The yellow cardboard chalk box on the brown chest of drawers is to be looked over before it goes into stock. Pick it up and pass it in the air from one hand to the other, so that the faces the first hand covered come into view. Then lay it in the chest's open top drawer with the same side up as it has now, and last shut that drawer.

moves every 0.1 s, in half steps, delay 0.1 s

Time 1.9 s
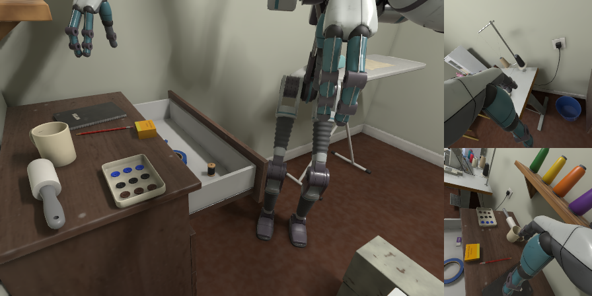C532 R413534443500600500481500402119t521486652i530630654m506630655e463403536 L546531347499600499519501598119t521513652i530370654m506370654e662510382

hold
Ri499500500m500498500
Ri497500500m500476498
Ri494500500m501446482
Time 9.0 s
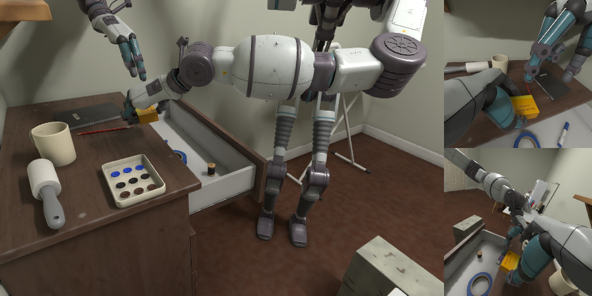C532 R442551433527596498552483416059t522504654i522612655m508554593e442434535 L450574421476577558587490549052t521477653i530405655m506404654e601530401

R524526461499502502500 L529482471506492487500
R520520470 L521484480503494490500
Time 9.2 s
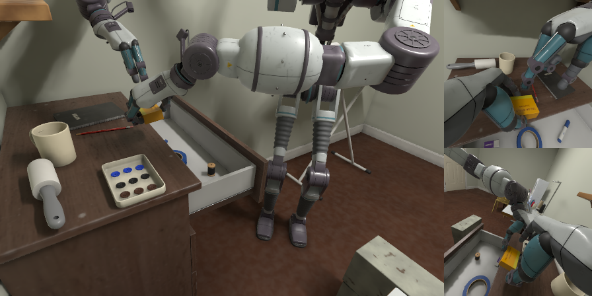C532 R444554428527596498552484416059t522504654i522612655m508554593e440437532 L454572417478577560584484552052t521477653i530405655m506404654e604526398

R512508484 L511486490501496494500
hold
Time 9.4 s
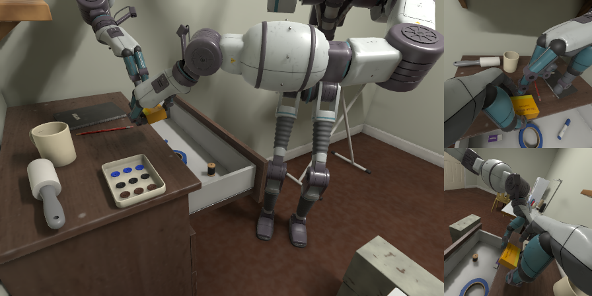C532 R447556424527596498551484416059t522504654i522612655m508554593e439439530 L456570414479577560582480554052t521477653i530405655m506404654e605524397

R500500500
R498500499500500500500
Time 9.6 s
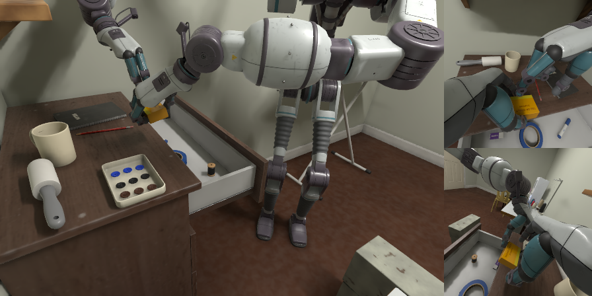C532 R447557424526596498551484416059t522504654i522612655m508554593e439440529 L457570414480577560581479555052t521477653i530405655m506404654e605523396

hold
hold
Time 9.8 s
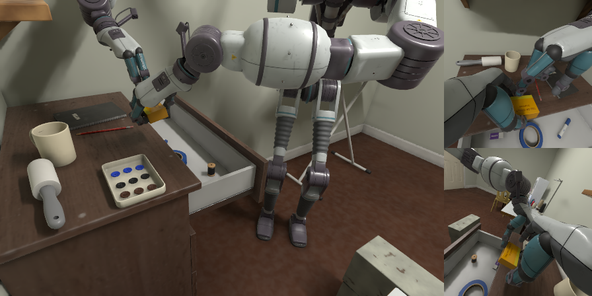C532 R447557424526596498551484416059t522504654i522612655m508554593e439440529 L457570414480577560581478554052t521477653i530405655m506404654e605523396

R510512495500502500500 L501498498
R522528487
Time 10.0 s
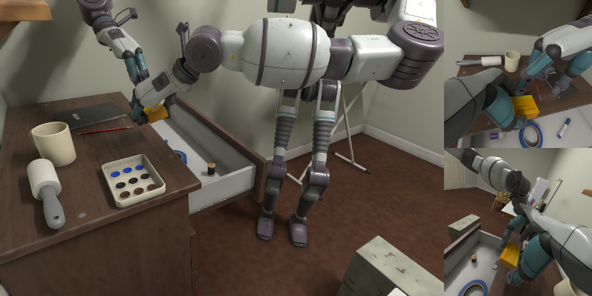C532 R447557424526596498551484416059t522504654i522612655m508554593e439440529 L457570414480577560581478554052t521477653i530405655m506404654e605523397

R526538483500502500500
R526536480499502502500
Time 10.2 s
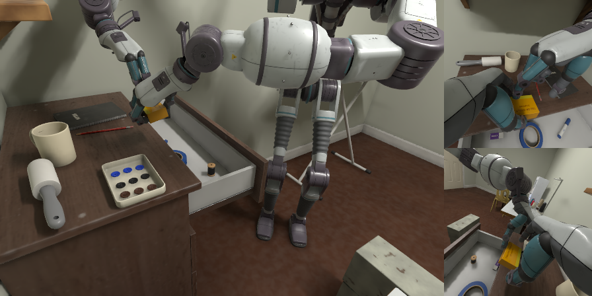C532 R449560422526596498551484415059t522504654i522612655m508554593e438442528 L457570414480577560581479554052t521477653i530405655m506404654e605523396

R523534486499502502500
R518530490500502500500t500501500
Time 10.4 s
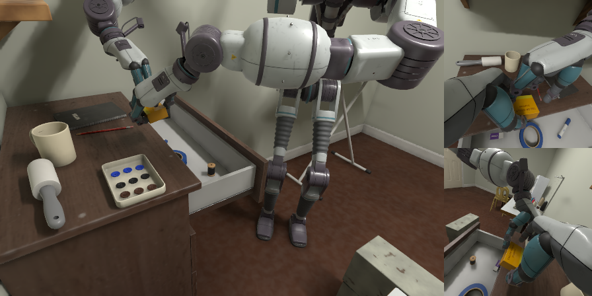C532 R452564420526597498550484415059t522504654i522612655m508554593e437445526 L457570414480577560581478554052t521477653i530405655m506404654e605523396

R512524496t500504500i500496500 Lt502490499
R508518498 L499500502
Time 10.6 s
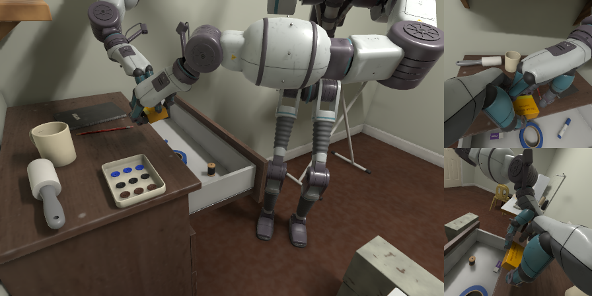C532 R454567419526597498550484415058t522504654i522612655m508554593e436447525 L457570414480577560581479554052t521477653i530405655m506404654e605523396

R503510499t500504500
Rt500501500
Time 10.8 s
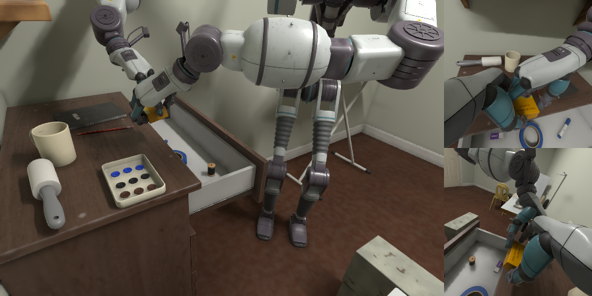C532 R455569419526597497549484414054t522507654i522609655m508554593e435449525 L457570414480577560581479554051t522477653i530405655m506404654e605523397

R500500500t500504500i500496500m500500498
Rt500501500i500498500m500501500
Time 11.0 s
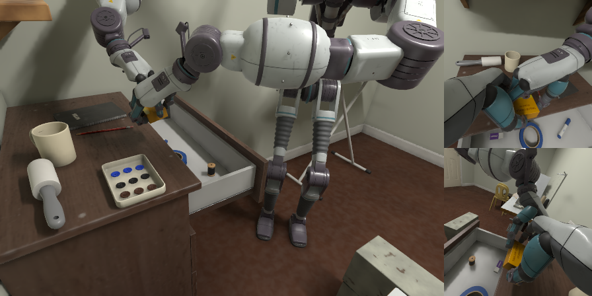C532 R455570419526596497549484415052t522508654i522608655m508554593e435449525 L457570414480577560581479554051t523477653i530405655m506404654e605523397

Rt500504500i500496500m500500501
Rt500507500i500494500m500500501
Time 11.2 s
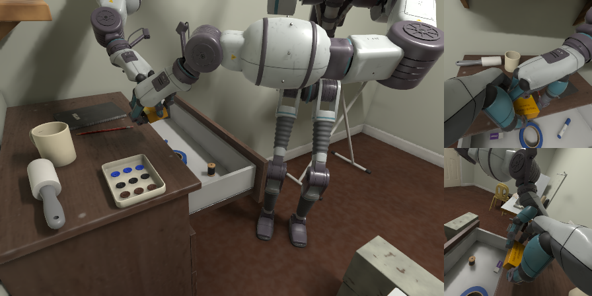C532 R455570419526597497549484415050t522510654i522606655m508555592e435449525 L457570414480577560581479554051t523477653i530405655m506404654e605523397

Rt500499500i500501500
Rt500502500i500499500m500500499
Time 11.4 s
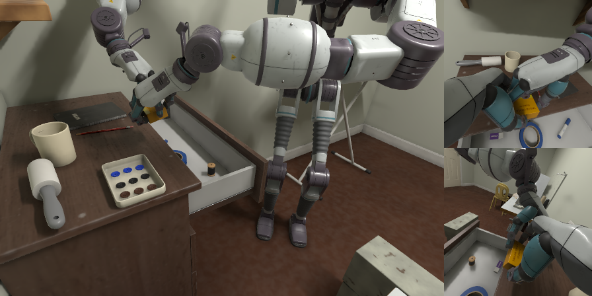C532 R455570419526597497549484415047t522512654i522603655m508554593e435449525 L457570414480577560581479554051t522477653i530405655m506404654e605523397

Rt500506500i500495500m500499496 Lt500491498i500506499m500504499
Rt500511499i501490499
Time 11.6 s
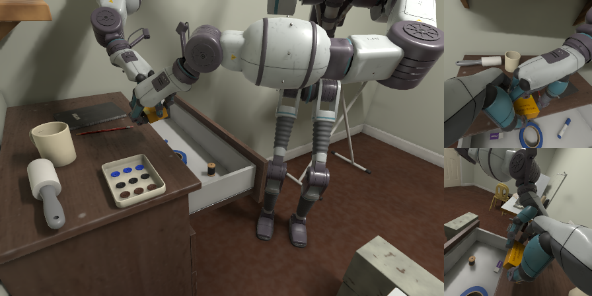C532 R455570419526597497549484415045t522512654i522602655m508554592e435449525 L457570414480577560581479554051t522477653i530405655m506404654e605523397

Rm500500496
Rt500512499i501490499m500500496 L500500500
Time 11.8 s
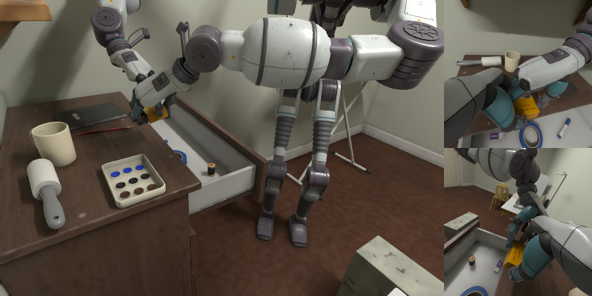C532 R455570419526597497549484415043t522514653i522600655m508554589e435449525 L457570414480577560581479554051t522477653i530405655m506405654e605523397

Rt500512499i501489499m500500496
R501502498m500500496
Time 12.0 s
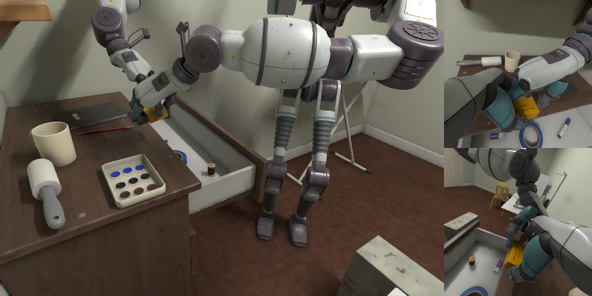C532 R455570419526597497549484414043t522514653i522600654m508554587e435449525 L457570414480577560581479554051t522477653i530405655m506405654e605523397

Rm500500496
hold
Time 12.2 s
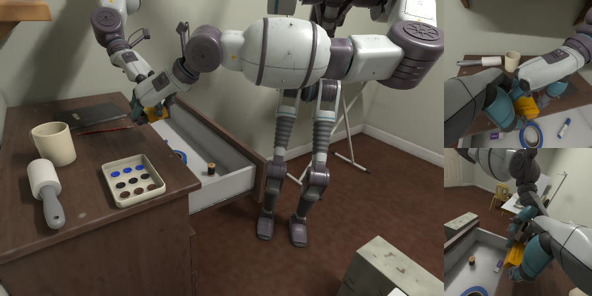C532 R455570419526597497549484414042t522514653i522600654m508554584e435449525 L457570414480577560581479554051t522477653i530405655m506405654e605523397

Rm500500496
hold
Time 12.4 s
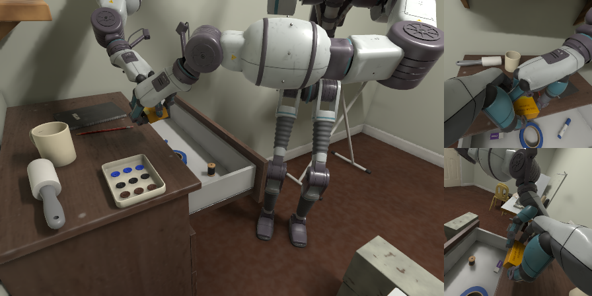C532 R455570419526597497549484414042t522514653i522600654m508554582e435449525 L457570414480577560581479555051t522477653i530405655m506405654e605523397

hold
Rm500502498 Lt500495500i500503500m500502500
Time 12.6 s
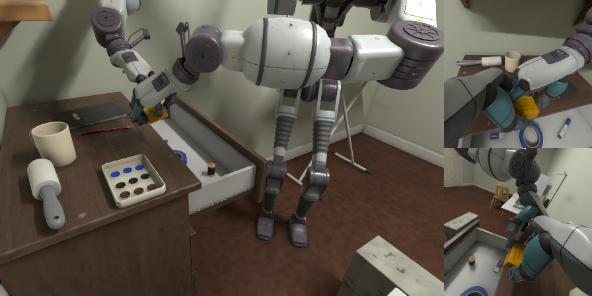C532 R455570419526597497549484414043t522514653i522600654m508555579e435449525 L457570414480577560581479555052t522478653i530405655m506404654e605523397

Lt501500500i500501500m500501500
Lt500501500i500499500m500499500
hold
Lt500501500i500499500m500499500
Lt500501500i500499500m500499500
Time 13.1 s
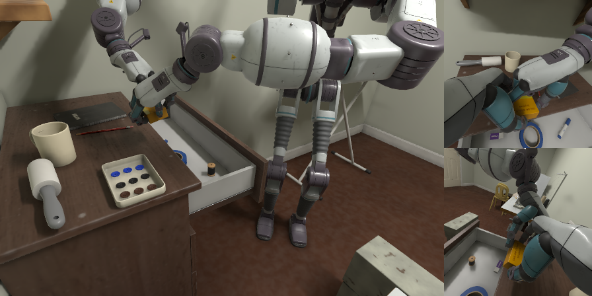C532 R455570419526597497549484414044t522514653i522600654m508556578e435450525 L457570414480577560581479554055t522479653i530404655m506403654e605523397

Lt500505500i500495500m500495500
Lt500509500i500492500m500492500
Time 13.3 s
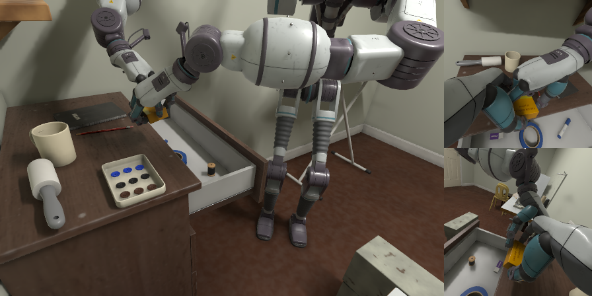C532 R455570419526597497549484415043t522514653i522600654m508556578e435450525 L457570414480577560581479554056t522479653i530403655m506403654e605523397

hold
L501500498t500505500
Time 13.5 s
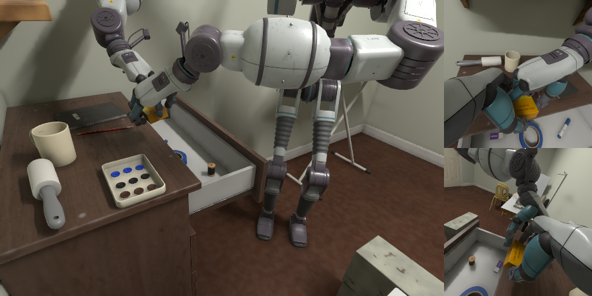C532 R455570419526597497549484415043t522514653i522600654m508556578e435450525 L457570414480577560581479554070t522486653i530396655m506396654e605523397

Lm500499500
hold
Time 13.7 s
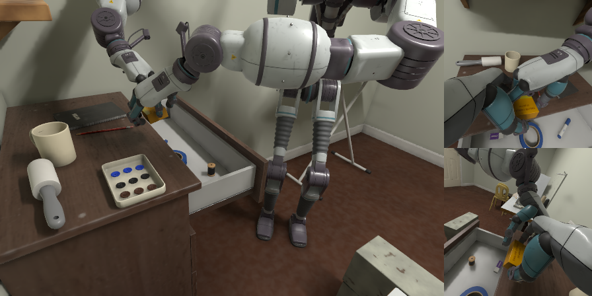C532 R455570419526597497549484415043t522514653i522600654m508556578e435450525 L457570414480577560581479554072t522488653i530396655m506395654e605523397

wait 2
L504496493
L511492478
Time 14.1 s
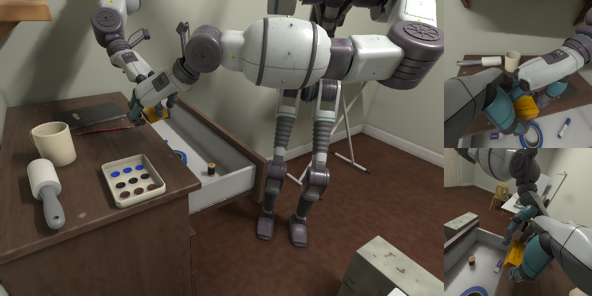C532 R455570419526597497549484415043t522514653i522600654m508556578e435450525 L457570414480577560581478554072t522488653i530396655m506395654e605523396

L522486460
L531480444e528468477
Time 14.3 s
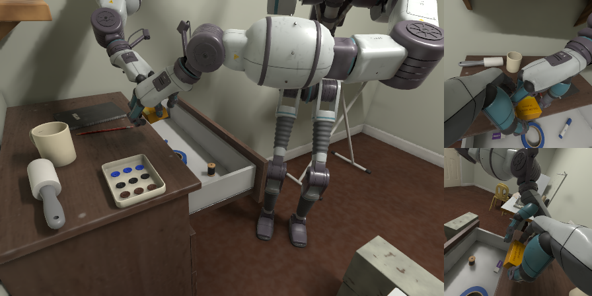C532 R455570419526596497549484415043t522514653i522600654m508556578e435450525 L458569411480577560581479554072t522488653i530396655m506395654e606523396

R500500507 L541480440497504501500e536456471
R503500518 L551484451493510503500e543472475
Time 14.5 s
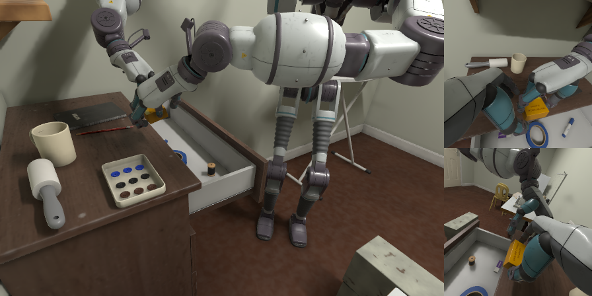C532 R455570419526596497549484414043t522514653i522600654m508556578e435450525 L462566404480578560581479554072t522488653i530395655m506395654e609520394

R503502530499498502500 L559498475488516504500
R505500538498492503500 L562506498482524503500
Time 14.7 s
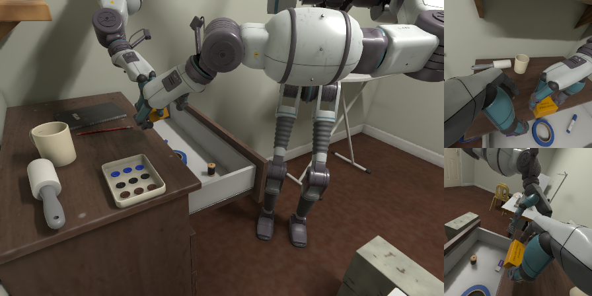C532 R455570422526597497550484415043t522514653i522600654m508556578e435448527 L470565399482580557585483550072t522488653i530395655m506395654e617517390

R507504546498488503500 L564512513479528504500t500495500i500503500m500503500
R507508554498486503500 L565514520478530505500t500494500i500505500m500505500
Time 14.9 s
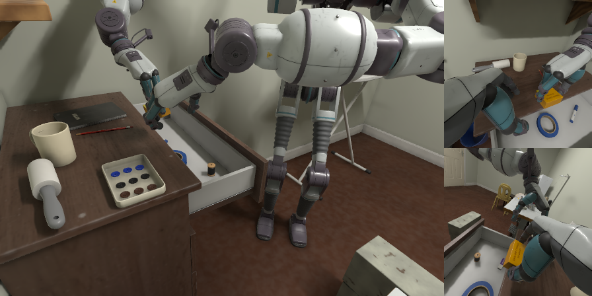C532 R456571426524597497553484417043t522514653i522600654m508556578e436448528 L475566400486583553589487544072t522488653i530396655m506395654e620517389

R512512558497486505500 L564518522478530505500t500494500e555500486
R514514562497484505500 L562518525479528504500t500496500i500505500m500505500
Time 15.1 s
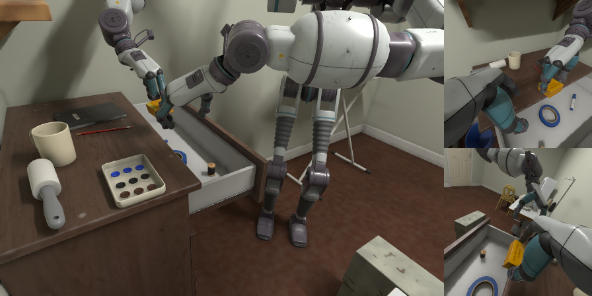C532 R457572432523597497557484420043t522514653i522600654m508556578e436447531 L482568402489588547593493535064t522484653i530399655m506399654e626518387

R516518563497484505500 L561516530479528504500t500496500i500505500m500505500
R517522561497484505500 L559516533479530504500i500505500m500505500
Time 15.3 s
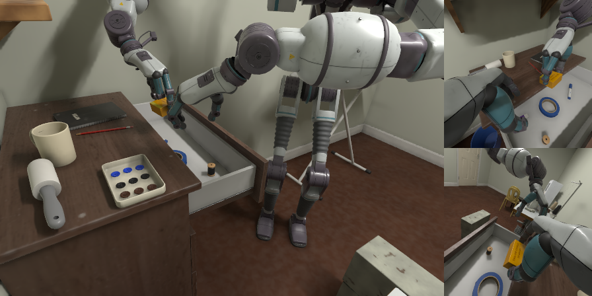C532 R458574439521598497562484424043t522514653i522600654m508556578e437445534 L489570404492591540597497526059t522482653i530402655m506401654e632518386

R519526561497482505500 L556518536479530504500t500497500i500505500m500505500
R519530558497482505500 L553518536479528504500t499497500i500505500m500505500e541496494
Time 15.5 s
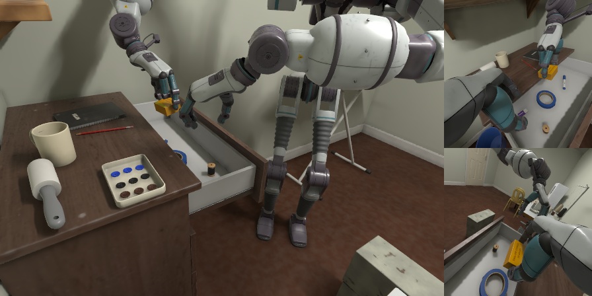C532 R460576445519598496567484428043t522514653i522600654m508556578e438444537 L496572408495594533599501515054t522480653i530405655m506405654e638518385

R519536554497484505500 L553520539479528504500t499496500i500506500m500505500e540494496
R518540551497484505500 L552518541479530504500i500506500m500505500e537496497
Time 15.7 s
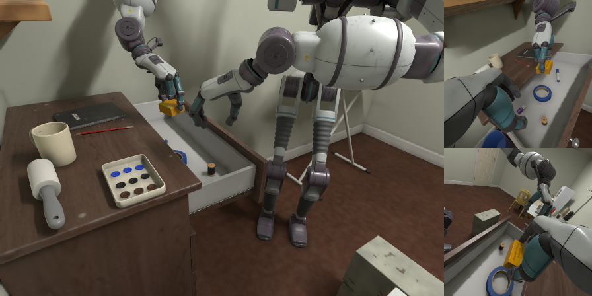C532 R462580452517598495572484432043t522514653i522600654m508556578e438444538 L502574412496597525600503504049t521478653i530408655m506408654e643518385

R519544549497484505500 L550520542481530505500t500496500i500506500m500505500e534498497
R517548545497484505500 L549522543481528505500t500496500i500506500m500505500
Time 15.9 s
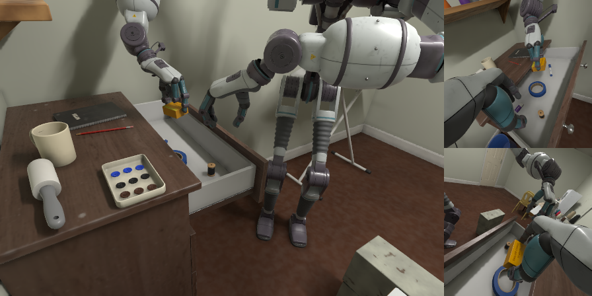C532 R465586459515599495577485438043t522514653i522600654m508556578e437447540 L509577417496599516599505490042t521475653i530413655m506412654e649518384

R514550539497484505500 L546518544478528505500t500496500i500506500m500505500
R514554534497484505500 L544520547479530504500t500496500i500506500m500505500
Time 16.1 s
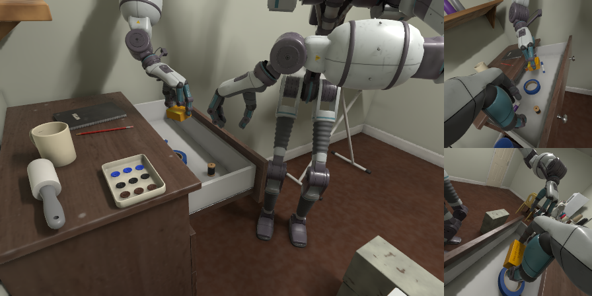C532 R466590462514599494580485442043t522514653i522600654m508556578e437448540 L513579420495599510598506482038t521473653i530416655m506414654e651518384

R513556529497488505500 L542522546479528504500t500496500i500506500m500505500
R510554522500490504500 L541524548479528504500t500496500i500506500m500505500
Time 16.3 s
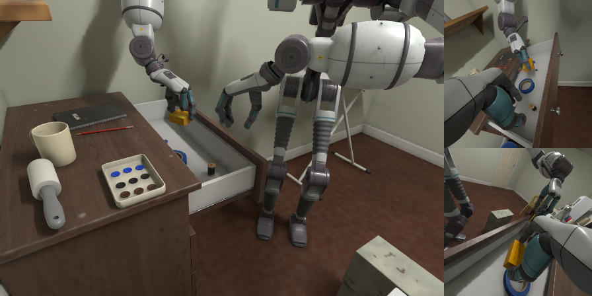C532 R468598466512599493584486448043t522514653i522600654m508556578e435454540 L519582426494600500594506468030t521471653i530421655m506418654e655518384

R507550516501494503500 L538522549479528504500t500496500i500506500m500505500e513492498
R505546510 L537522548479528504500t500496500i500506500m500505500
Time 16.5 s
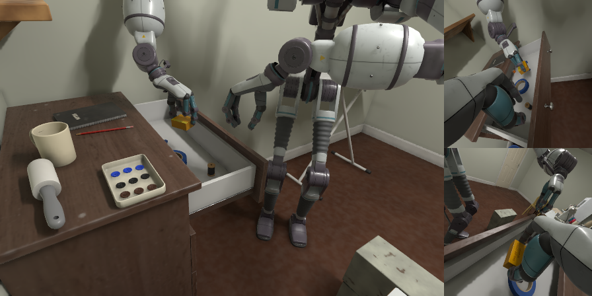C532 R468602468511599494586487450043t522514653i522600654m508556578e435456540 L522584430492600494591505460026t521469653i530424655m506421654e656518384

R503540507 L534522548478528505500t500495500i500506500m500505500
R501536505 L531524549478530505500t500495500i500506500m500505500
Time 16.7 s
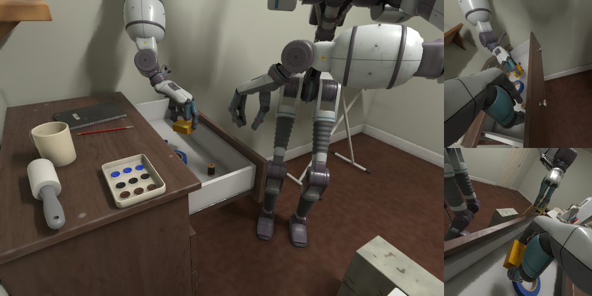C532 R469607468512599494586487450043t522514653i522600654m508556578e434460539 L526586435489598486587503450020t521467653i530427655m506424654e657517384

R501530503 L528524547479530504500t500495500i500506500m500505500
R502526501 L526524546479528504500t500495500i500506499m500505500
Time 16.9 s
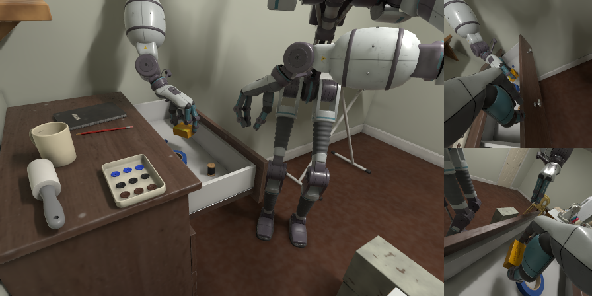C532 R469611469511599494586487450043t522514653i522600654m508556578e433464539 L529589440485597479580500440014t522463653i530431655m506427654e657518384

R500518500 L524524545478528505500t500495500m500505500
L522524546478528505500t500495500m500505500
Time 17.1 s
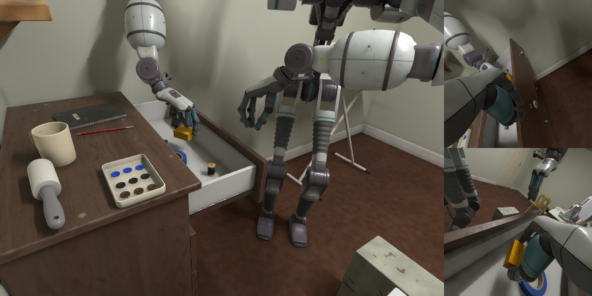C532 R469614469512599494586487450043t522514653i522600654m508556578e432467539 L531591445480594473574496432007t522460653i530435655m506430654e657518384

R500500500 L520526545479528504500t500495500m500505500e479500499
L516526543479528504500t500495500
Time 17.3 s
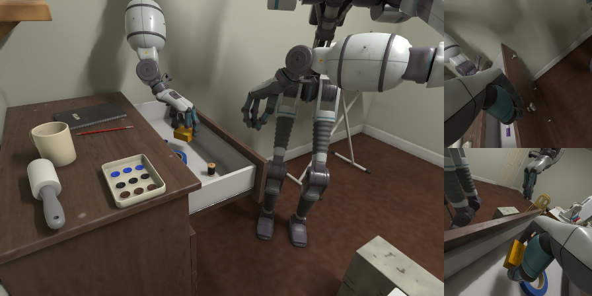C532 R469614469511599494586487450043t522514653i522600654m508556578e432468539 L533594450475591468566492425002t522457653i530436654m506433655e656520385

L514526539478528505500t500495500
L511526537478528505500t500495500
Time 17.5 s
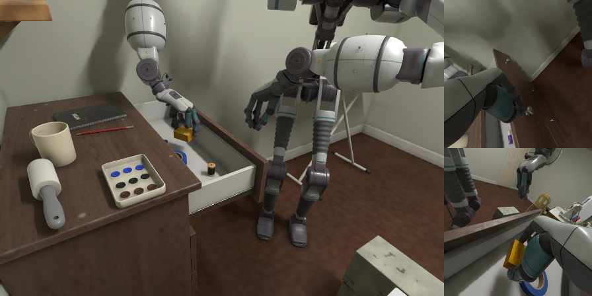C532 R469614469511599494586487450043t522514653i522600654m508556578e432468539 L535597454470588463558486420000t522454653i530436654m506436655e653520385

L507526535479528504500t500495500
L504526533479528504500t500497499i500501500m500501500
